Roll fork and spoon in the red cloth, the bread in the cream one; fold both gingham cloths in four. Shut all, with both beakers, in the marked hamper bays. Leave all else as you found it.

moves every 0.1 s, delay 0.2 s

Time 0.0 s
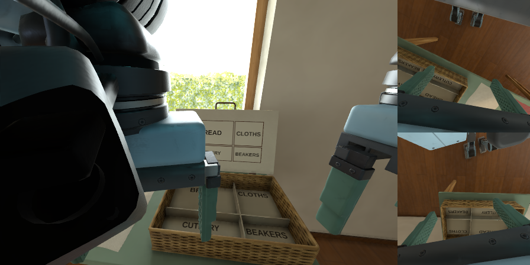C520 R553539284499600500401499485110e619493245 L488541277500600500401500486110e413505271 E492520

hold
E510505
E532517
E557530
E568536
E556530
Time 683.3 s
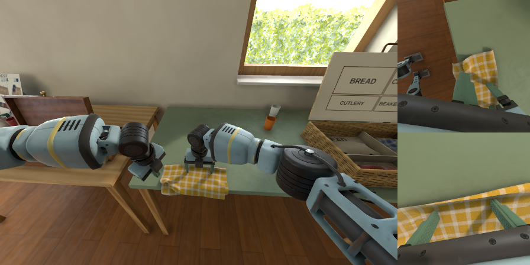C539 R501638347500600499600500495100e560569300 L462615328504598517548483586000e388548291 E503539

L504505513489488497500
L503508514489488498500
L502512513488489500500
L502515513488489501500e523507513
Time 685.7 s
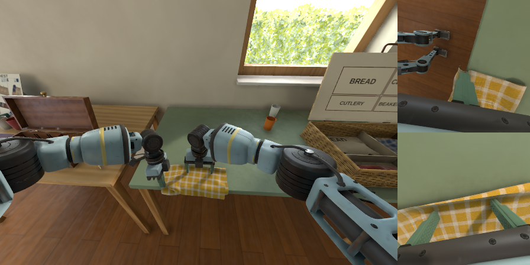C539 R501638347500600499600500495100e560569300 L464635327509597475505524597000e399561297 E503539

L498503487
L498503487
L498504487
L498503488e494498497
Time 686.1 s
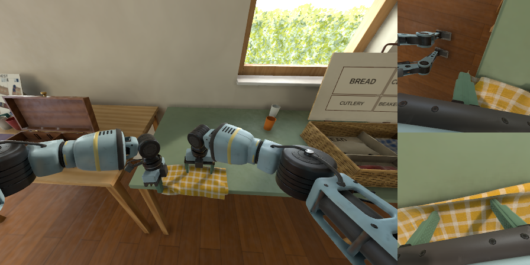C539 R501638347500600499600500495100e560569300 L463637322509597475505524597000e396562295 E503539

L498499489
L498495490
L498492491
L498491492
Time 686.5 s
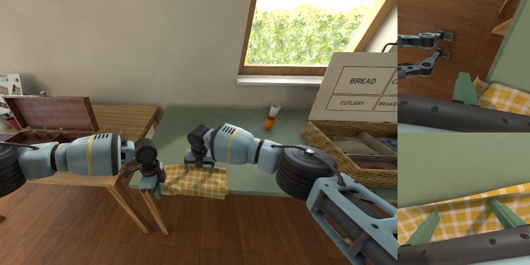C539 R501638347500600499600500495100e560569300 L462637316509597475505524597000e393561294 E503539

L498489495
L499488499
L499487502
L499487503
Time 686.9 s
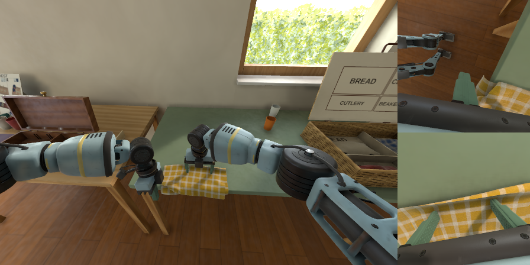C539 R501638347500600499600500495100e560569300 L461632313509597475505524597000e390559292 E503539

L499487503
L499488503
L500493502
hold
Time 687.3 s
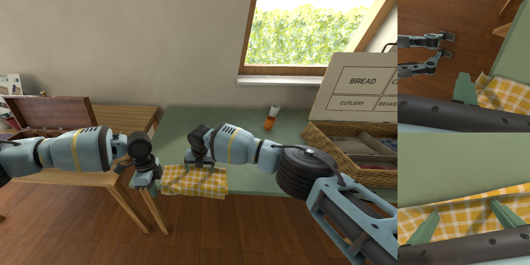C539 R501638347500600499600500495100e560569300 L460627314509597475505524597000e389557292 E503539

hold
L500500501
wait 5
L500494502
L499489503
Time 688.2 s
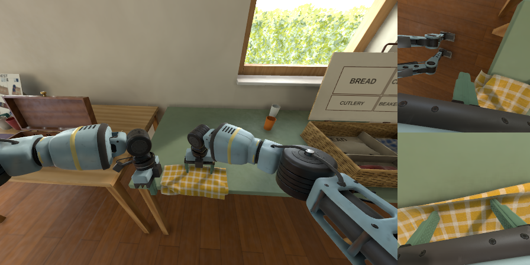C539 R501638347500600499600500495100e560569300 L460625315509597475505524597000e389556292 E503539

L499489503
L499493501e501493501
L500496501
hold
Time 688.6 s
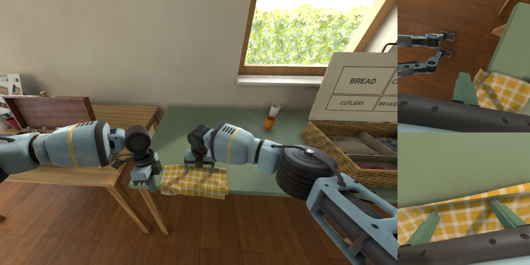C539 R501638347500600499600500495100e560569300 L460622316509597475505524597000e389555292 E503539

hold
L501502499504500500535
L502503498508500500500
L503504498512500501500
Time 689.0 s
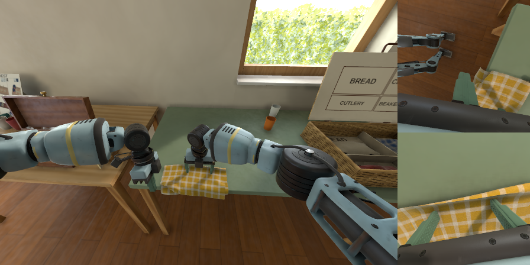C539 R501638347500600499600500495100e560569300 L460621316509597475505524597000e389553292 E503539

L504505497516500501500
L506506497517500501500
L506506496517500501500
L505505496517499502500
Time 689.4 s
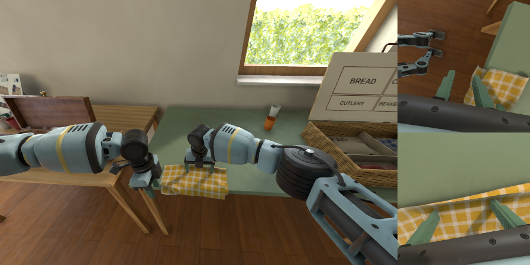C539 R501638347500600499600500495100e560569300 L461622315508599489505511599035e387553290 E503539

L505504496517499501500
L505505496517500501500
L505505497517500501500e504505503
L505504497517500502500e506507505
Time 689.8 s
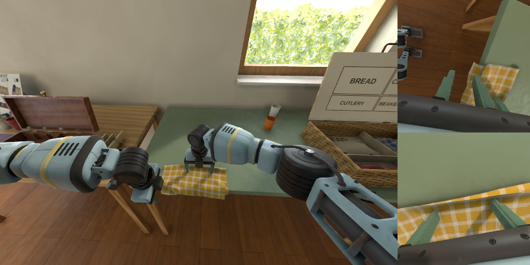C539 R501638347500600499600500495100e560569300 L464625313506598518504482598035e386554290 E503539

L505503497518500502500e509510506
L505503496518500501500e511513506
L505503496517500501500
L506505498517500501500
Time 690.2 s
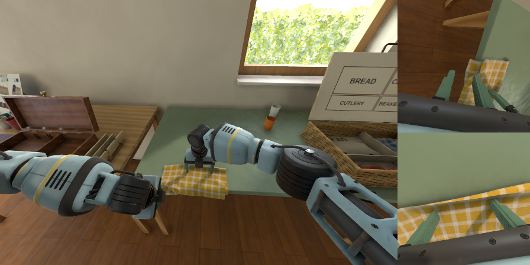C539 R501638347500600499600500495100e560569300 L466627311504590543504457590035e389557292 E503539

L506507502517500500500
L507507502518500499500
L506507502518500499500
L507506502517501499500e517520504
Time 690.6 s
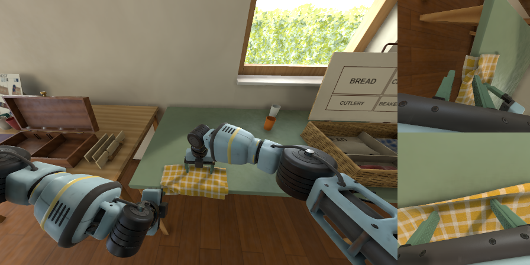C539 R501638347500600499600500495100e560569300 L468629311503577564504436577035e394565294 E503539

L507506501517501499500
L506506501518500499500e515527498
L506506501518500499500e511532492
L506506500517500499500e509532489
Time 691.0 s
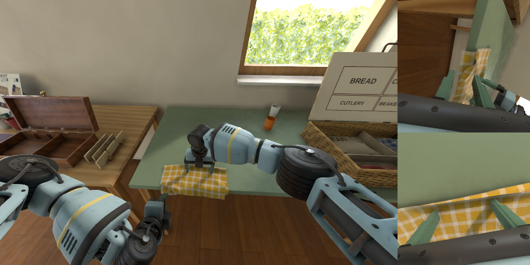C539 R501638347500600499600500495100e560569300 L471631311505558582503418558035e401574296 E503539

L507506500517501500500e509531488
L507506500518501500500e509530487
L506505499517500499500e508528487
L505504499514500499500e505523486
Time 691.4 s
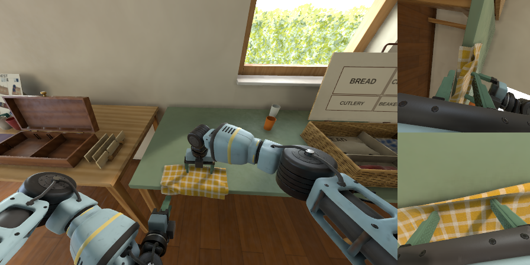C539 R501638347500600499600500495100e560569300 L473634312505538592501407538035e406588292 E503539

L504503499511501499500e502518487
L502502499e500510492
L501501500502500500500
hold
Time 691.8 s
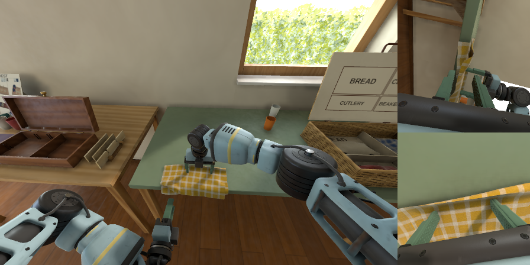C539 R501638347500600499600500495100e560569300 L476636311505514599501401514035e408598286 E503539

hold
hold
L493499509e488497496
L486498518499500500503e477494492
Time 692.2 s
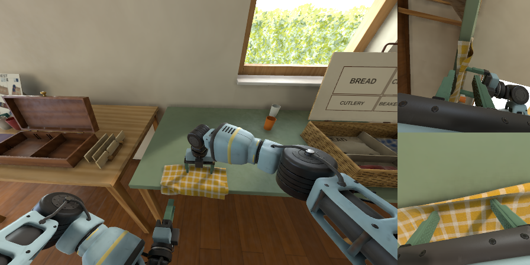C539 R501638347500600499600500495100e560569300 L476636311505512599501401512035e408599285 E503539

L483499522e474494490
L486499523e478495491
L492500522
L498500519
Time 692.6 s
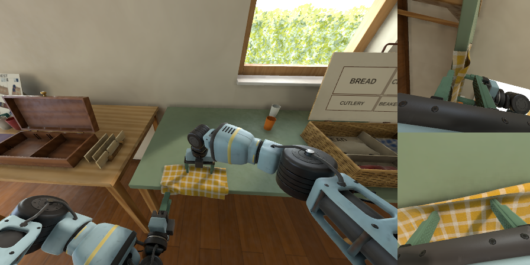C539 R501638347500600499600500495100e561569300 L471635317505513599500401513038e401597283 E503539

L501497512
L501494505500500500497
L500493501
L499493501
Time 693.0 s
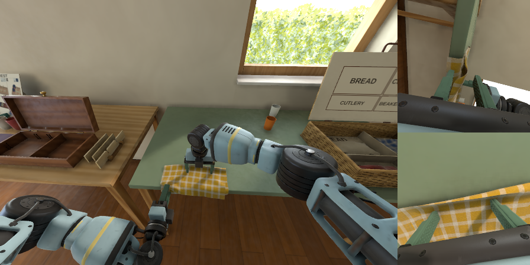C539 R501638347500600499600500495100e561569300 L469634325505513599500401513038e398595282 E503539

L500492501
L501492502500500500495
L501494504
L500496506500500500496
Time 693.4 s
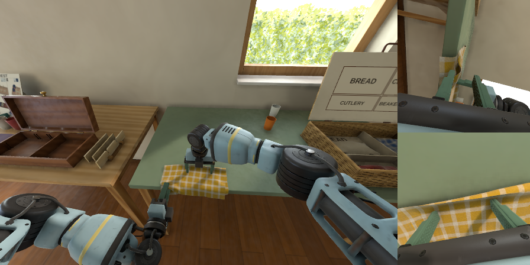C539 R501638347500600499600500495100e561569300 L469631325505513599500401513030e397594282 E503539

L500497508
L500498509
hold
L500500502
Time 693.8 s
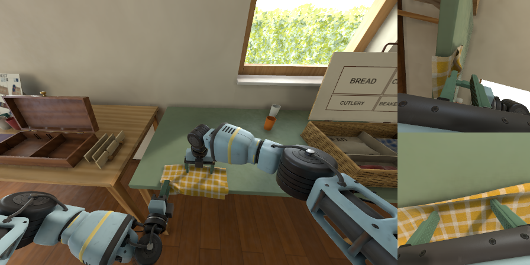C539 R501638347500600499600500495100e561569300 L470629328505513599500401513026e396592283 E503539

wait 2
L498498503501500500500
L497497506
L497497509e499493503
L497498511
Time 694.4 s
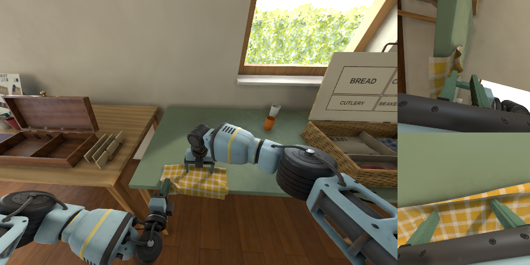C539 R501638347500600499600500495100e560569300 L470629329505513599501401513026e396592283 E503539

L498500511
L499503510
L500503508
L501503505
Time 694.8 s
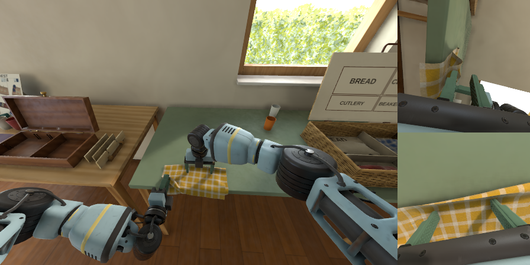C539 R501638347500600499600500495100e560569300 L468628334505512599501401512026e395590284 E503539

L501502503
hold
hold
hold
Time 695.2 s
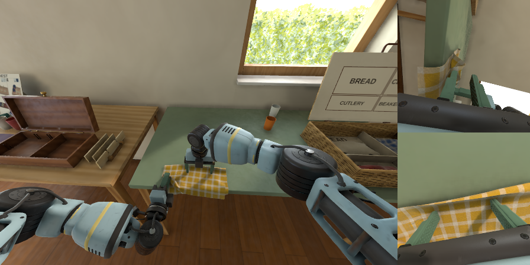C539 R501638347500600499600500495100e560569300 L468629336505512599500401512026e396590285 E503539

L500502500
L500504500
L500505500
L500504499
L499503497
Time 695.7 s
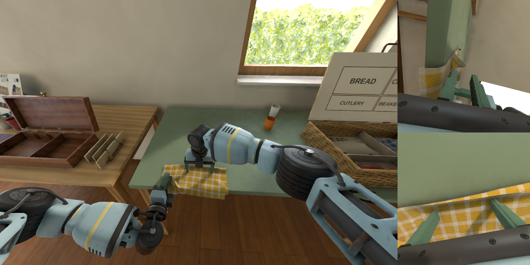C539 R501638347500600499600500495100e560569300 L468630336505512599500401512026e396590285 E503539

L499502495
L498501495
L498500495
L498500495
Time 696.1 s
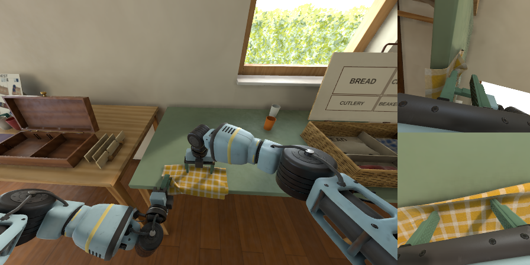C539 R501638347500600499600500495100e560569300 L468631335505512599500401512026e396591284 E503539

L499500495
L499500495
L498500495e500499501
L498500494
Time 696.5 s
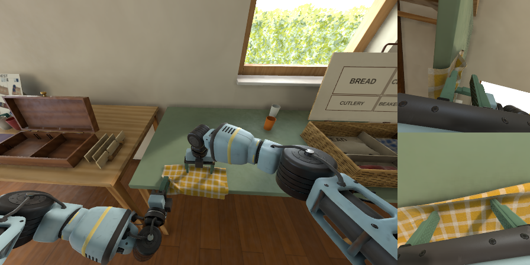C539 R501638347500600499600500495100e560569300 L467631333505512599500401512026e395591283 E503539

L499500495
L498500495
L498500495
L498500495
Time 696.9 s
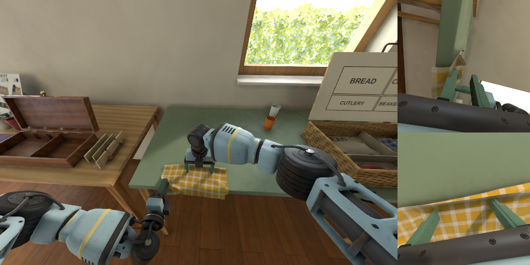C539 R501638347500600499600500495100e560569300 L467631330505512599500401512026e394591283 E503539

L499501495
L499502494
L499502494
L498502495
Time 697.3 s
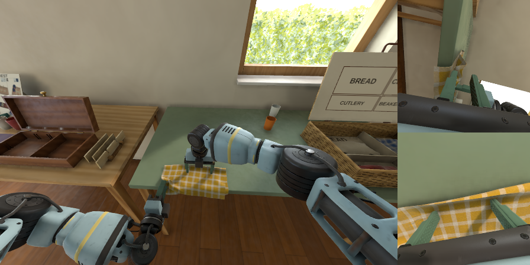C539 R501638347500600499600500495100e560569300 L466631328505512599500401512026e394591282 E503539

L498501495
L499502495
L499502495
L499502495
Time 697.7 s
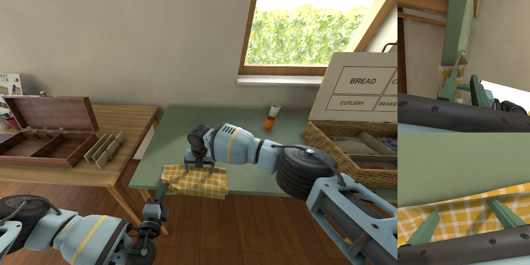C539 R501638347500600499600500495100e560569300 L465632325505512599500401512026e393592281 E503539

L499502495
L499503495
L499502495
L499502495
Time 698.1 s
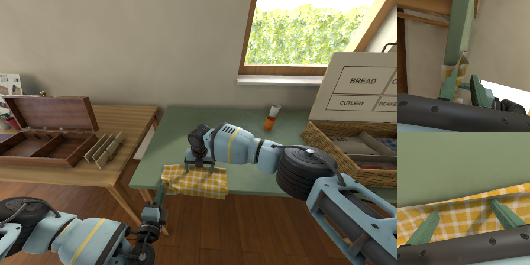C539 R501638347500600499600500495100e560569300 L465632323505512599500401512026e393593280 E503539

L499502495
L499502495
L499502495e498505494
L499502494e497506492
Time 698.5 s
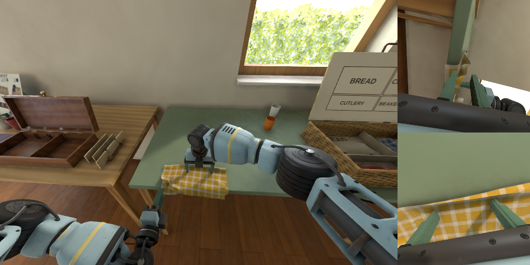C539 R501638347500600499600500495100e560569300 L464633321505512599500401512026e393594279 E503539

L499501494e497505493
L500500495
L500499495
L499499495
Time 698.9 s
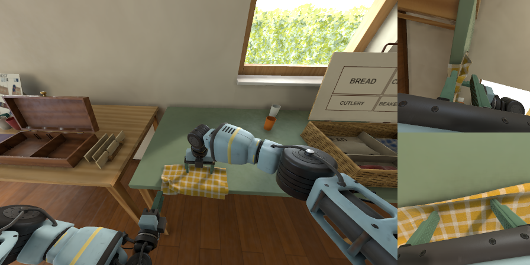C539 R501638347500600499600500495100e560569300 L464634318505512599500401512026e392596276 E503539

L499500495
L499500494
L500500494e498504494
L500499495e497504493
